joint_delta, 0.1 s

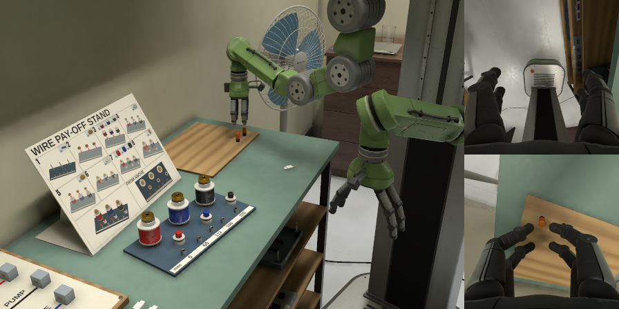R joints 95 0 49 59 54 -140 -77, 39 -648 74, 0 1 -100, 82 58 1, 24, tips 18 -20 147, 18 20 146, -18 20 146, -18 -20 146. L joints -28 -42 96 54 128 138 -114, 386 35 125, 0 0 -100, 0 -100 0, 126, tips 18 74 147, 18 -74 147, -18 -74 147, -18 74 147. Torso joints 708. Base. Camera 1255 439 748, -65 -61 -45, -67 74 -3

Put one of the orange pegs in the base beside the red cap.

R499499497504494506496500t500500499i500500500m500500500r500500500 L499501500499499500500500 B500500500
